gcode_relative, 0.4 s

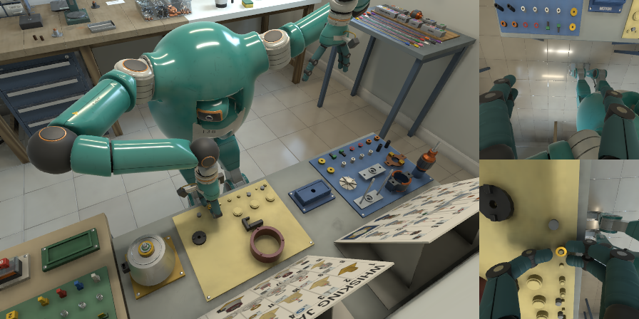R 395 -151 7, 0 0 -100, -100 -2 0, 17, tips 0 -18 129, 12 17 131, -12 17 130. L 259 314 274, 0 0 -100, 0 -100 0, 126, tips 0 75 145, 12 -74 147, -12 -74 147. Base. Camera 849 -295 709, -61 32 -72, 46 89 1

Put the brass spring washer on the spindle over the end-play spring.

T1 G91 G1 X0.0 Y0.0 Z0.0 A0.0 B0.0 C0.0 S6.4
T1 M100 (thumb) 0.0 5.7 -0.1
T1 M100 (index) 0.0 -5.1 0.0
T1 M100 (middle) 0.0 -4.3 0.1
